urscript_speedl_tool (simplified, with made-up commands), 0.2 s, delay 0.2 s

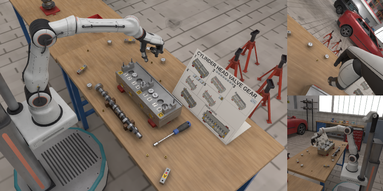R 41 1039 1192, 5 99 -10, 81 2 58, 30, tips 22 31 177, 21 103 178, 9 62 104, -14 57 93, -30 56 84. Base. Camera 1178, 0 76 65, 100 0 0

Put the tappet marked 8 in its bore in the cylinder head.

speedl(in_tool([0.070, 0.189, 0.101, 0.00, -0.14, -0.01]), a=5)
rq_move(199)
set_thumb([0.000, 0.000, 0.000])
set_index([0.000, 0.000, 0.000])
set_middle([0.000, 0.000, 0.000])
set_ring([0.000, 0.000, 0.000])
set_little([0.000, 0.000, 0.000])
set_base([0.000, 0.000, 0.00])
